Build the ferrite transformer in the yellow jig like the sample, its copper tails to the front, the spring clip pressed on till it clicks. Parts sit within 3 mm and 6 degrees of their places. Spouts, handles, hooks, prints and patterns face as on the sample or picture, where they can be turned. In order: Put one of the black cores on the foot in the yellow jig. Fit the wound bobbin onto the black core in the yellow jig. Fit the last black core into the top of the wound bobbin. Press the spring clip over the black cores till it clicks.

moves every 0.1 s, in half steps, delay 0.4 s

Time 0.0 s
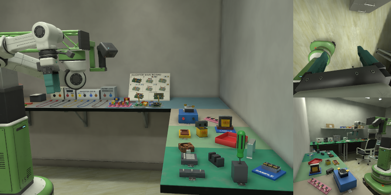C510 R409538482509599494516492402094e329499524

hold
B503499500
B511496500
B521493500
B529490500
B535489500
B538488500
B538487500
B535488500
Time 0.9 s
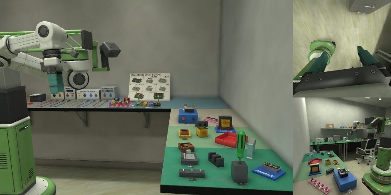C510 R415538480509599494516492402094e334499522

B528491500
B519494500
B509497500
hold
hold
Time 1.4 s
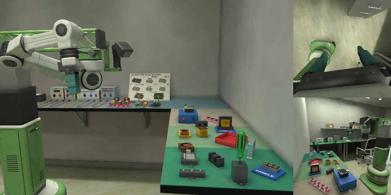C510 R435538472509599494516492402094e353499514

hold
hold
hold
R526510501498496500460
R554522505498490498460
R578532506494478498460
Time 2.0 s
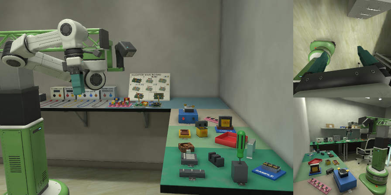C510 R438538470509599494516492402094e358499512

R590536506490468498500
R596538506488464498460
R596538506488462498465e560514438
R596536506488462498500e565510442
R594536506488464500500e571510444
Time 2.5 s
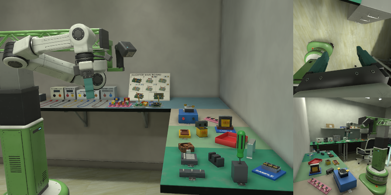C510 R451543471510599492527489404084e363500505

R594538504486464500500e577514446
R596538504486464500500e581514450
R594536506486464502500
R594536506484466504500
R592538504484466504500
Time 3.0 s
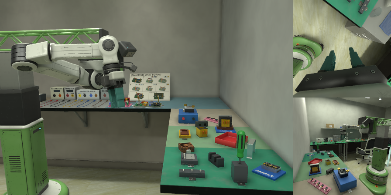C510 R476553472514598485558480421045e380503489

R592536504484466504500e593510472
R592536504484466506500
R594536504484466506500
R592536504484466508500
R592536504482466510500e600512493
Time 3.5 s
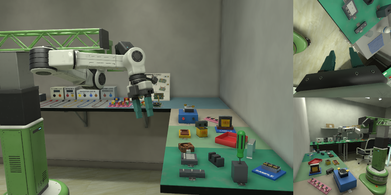C510 R502564473517596477581473447045e404507476

R592536504482466510500e602508501
R590536504484468510500e596512506
R590536502484468512500e598516512
R590534502482468514500e598516518
R590534504482468514500e599518524
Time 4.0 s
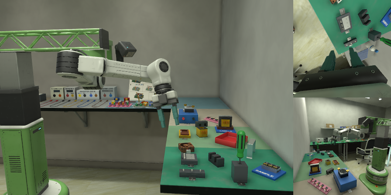C510 R527574475517593469595476479045e431510472

R588536504484470516500e597520530
R588540502486470516500e597524536
R586540502486472516500e591526540
R568538498490480510500
R546536497494490504500
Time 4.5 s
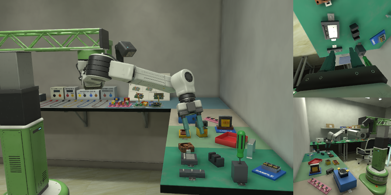C510 R551584476516590460599488511045e458514475

R522522495
R508508498500500500500
R500498498
hold
hold
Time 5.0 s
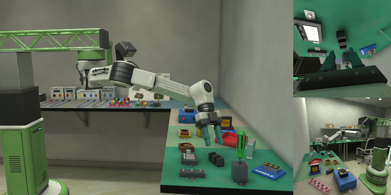C510 R569594476514588455596500529045e478521484

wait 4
R500514496
R500530494
R502542494e506522502
R502544494e508520504
R502540494
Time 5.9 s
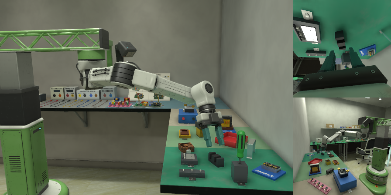C510 R569594475514588455596500529045e479522484

R500534496500500500474
R500520498
R500508498
R500502500
R500500500
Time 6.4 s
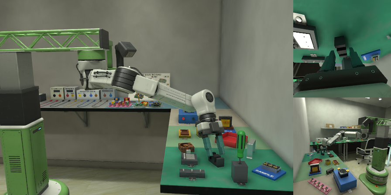C510 R570604474513588455596500529045e481528485

hold
hold
hold
hold
hold
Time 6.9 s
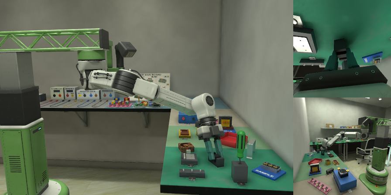C510 R570607473514588455596500529028e481530485

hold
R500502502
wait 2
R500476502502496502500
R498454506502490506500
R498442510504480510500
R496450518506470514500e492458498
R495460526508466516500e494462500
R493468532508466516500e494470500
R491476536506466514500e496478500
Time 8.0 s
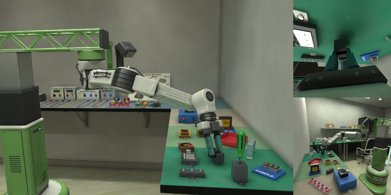C510 R570601475513589457594502534028e480528485

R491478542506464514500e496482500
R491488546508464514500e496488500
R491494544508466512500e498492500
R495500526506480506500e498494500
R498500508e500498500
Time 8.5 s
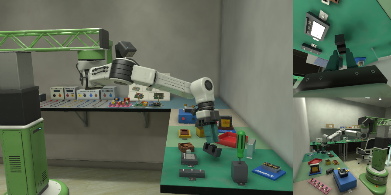C510 R568593482513594467578511562019e478519484

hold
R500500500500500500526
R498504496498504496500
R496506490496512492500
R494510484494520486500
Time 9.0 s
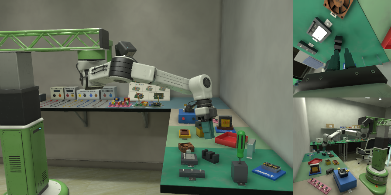C510 R567591490512596475564512576019e478517484

R494514482494524482500
R494518482493526480500
R496518484493526478500e484516488
R498518486496520482500e490514492
R500518490498512488500
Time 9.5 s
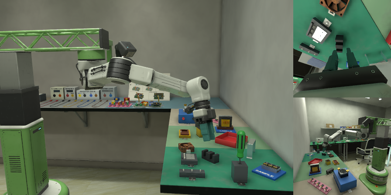C510 R566593487517594470572510569034e476518483

R500512494498506494500
hold
R500500500
hold
hold
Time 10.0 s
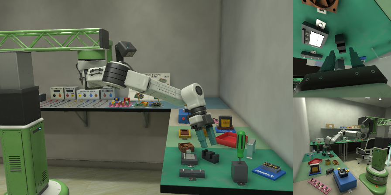C510 R565598484524589462584500555045e472522480

R502514496
R504532492500502498500
R506540492
R506538492500500500474
R502528496e504510502
R500512498e506502504
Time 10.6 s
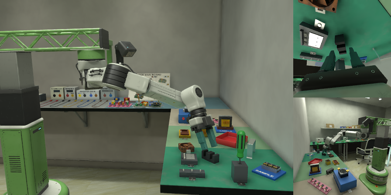C510 R565601483524589462584500554045e472524480

R500500500
hold
R500498500
hold
hold
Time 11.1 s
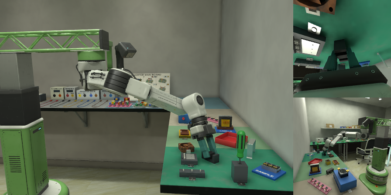C510 R566608481524589462584500554029e474529481

hold
hold
hold
R500496500
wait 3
R498474502500496502500
R498452504502488506500e492458498
R498446510502478510500
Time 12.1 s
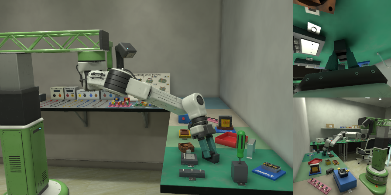C510 R566608481524589462584500554028e474529481

R496454518502470514500
R495464528504466514500
R493466534504464514500
R491476538504464514500
R493480542504464512500e502474506
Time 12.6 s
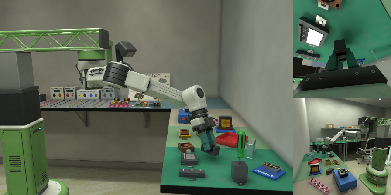C510 R566599483524591466577504563028e473522481

R491488544504464512500
R491492546504464512500
R491498546506464510500
R491498548506464508500
R491500546506464508500
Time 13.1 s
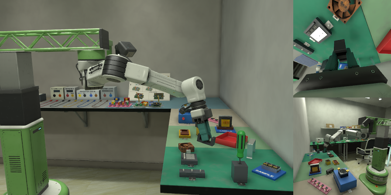C510 R564593493522595477551509585028e472515481

R491500546506464508500e506498504
R491500548506462508500e506498504
R491500548506462506500e504500502
R491500546506462504500e502504500
R491500546506464504500e502506500
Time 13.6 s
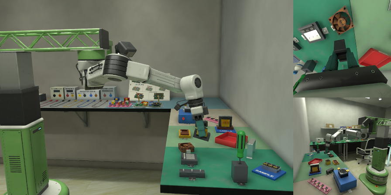C510 R562593505519598489519507598028e472515482

R491500548508464504500e506508502
R491500548508462502500e506508502
R491500546508462500500
R491500546508464500500
R491500546508464500500
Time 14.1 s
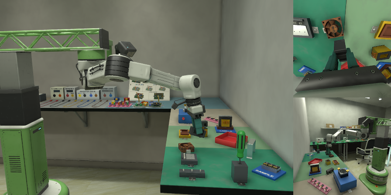C510 R560593518516599501484501599028e474515482

R491498546508462498500
R491498546508462496500e506510502
R491500546508464496500
R489500548508464496500
R489500548510462496500
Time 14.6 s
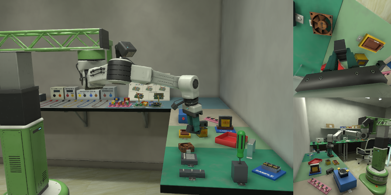C510 R558594531513598514451494587028e475519482

R491498546510462494500
R491498546510464494500e508516504
R491500546510466492500e508516504
R491500546510466490500e508520504
R491502546510464490500e508526504
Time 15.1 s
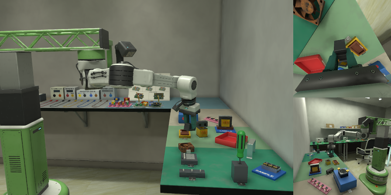C510 R555594543511596526424491564028e477523483

R491506546510464490500e512530506
R491508544510466490500e508528504
R491512544510468488500e506530504
R493522538508476490500e506534506
R495528528506484494500e506530506
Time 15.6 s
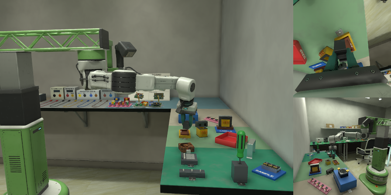C510 R553595556508593537407494535028e479529484

R496520516e504518504
Re500506500
hold
hold
hold
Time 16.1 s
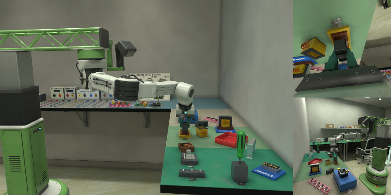C510 R551601565506589545401500513028e481537485

hold
R498502496500498500500
R498508494
R498510496
R498508498
R500508500
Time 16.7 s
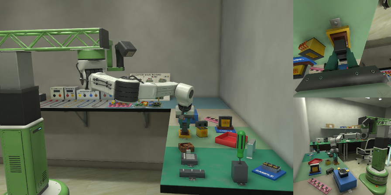C510 R551601566506589545401500513028e481538486

R500510500
R500510500
R500506498
hold
hold
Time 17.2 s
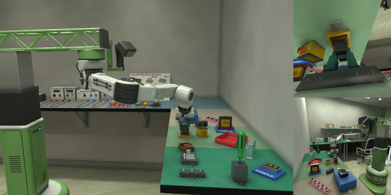C510 R551604565506589545401500512028e481539485

hold
R500500500500500500511
hold
hold
hold
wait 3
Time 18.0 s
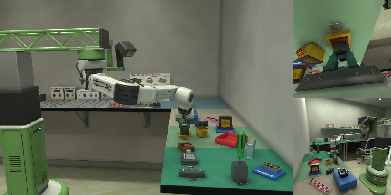C510 R551605565506589545401500512028e481541486

hold
R500472498
R508446494500498500522e502468498
R532436487498486500500e524458513
R560442482498474500500e547472533
R581462478498468500500e561488548
R587490476498468500500e567502558
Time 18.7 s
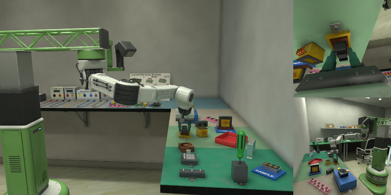C510 R551603565506589545401500512039e481540485

R572514484498476500500e559512557
R548520493500486500500e539512541
R524512495e517506520
hold
hold
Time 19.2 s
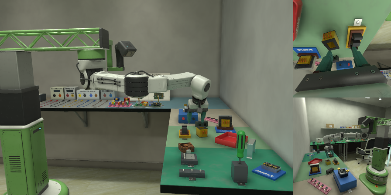C510 R567592560496590544400500491061e493534495

hold
R500516504
R498532508
R498538510500498500500
R498532508500498500474
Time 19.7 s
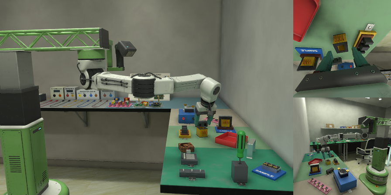C510 R574595559493590544401500484061e498536500

R498522504
R500510502
hold
hold
hold
